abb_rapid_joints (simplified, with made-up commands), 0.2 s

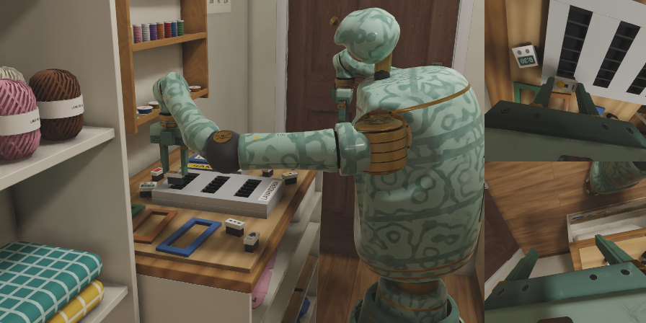R joints -66 62 100 129 151 -138 64, 261 -503 118, -1 0 -100, -1 100 0, 110. L joints 96 13 -62 65 127 -143 12, 624 108 104, 0 0 -100, -100 0 0, 43. Torso joints 213. Base. Camera 74 1246 532, 29 -91 -31, -95 -30 0
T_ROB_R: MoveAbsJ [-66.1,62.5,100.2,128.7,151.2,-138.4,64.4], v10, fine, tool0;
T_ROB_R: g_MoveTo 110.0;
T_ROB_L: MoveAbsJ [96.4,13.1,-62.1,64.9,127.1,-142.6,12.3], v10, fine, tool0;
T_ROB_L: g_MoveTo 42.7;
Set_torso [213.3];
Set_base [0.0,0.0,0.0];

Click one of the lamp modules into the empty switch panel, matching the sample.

T_ROB_L: MoveAbsJ [96.2,13.0,-62.0,64.8,126.8,-142.4,12.2], v10, fine, tool0;
T_ROB_L: g_MoveTo 32.7;
Set_base [0.1,0.0,0.0];
